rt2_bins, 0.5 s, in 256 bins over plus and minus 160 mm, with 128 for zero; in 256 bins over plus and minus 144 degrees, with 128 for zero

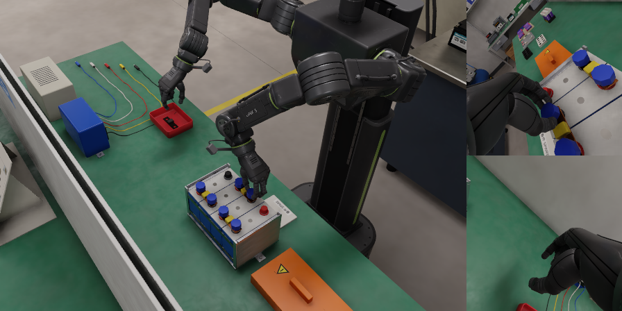R 467 -285 216, 0 0 -100, 100 1 0, 22, tips 12 15 105, 13 63 105, 5 36 62, -8 34 55, -18 33 50. L 461 101 157, 1 0 -100, 5 -100 0, 20, tips 12 -23 104, 21 -56 105, 5 -56 105, -9 -34 53, -18 -33 48. Base. Camera 959 684 1055, -42 -57 -71, -80 60 0

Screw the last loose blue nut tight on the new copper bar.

0 128 128 128 128 128 128 184 128 128 128 128 128 128 128 128 128 128 128 128 128 128 128 128 128 128 128 129 79 237 128 128 128 128 128 128 128 128 128 128 128 125 128 127 125 128 128 128
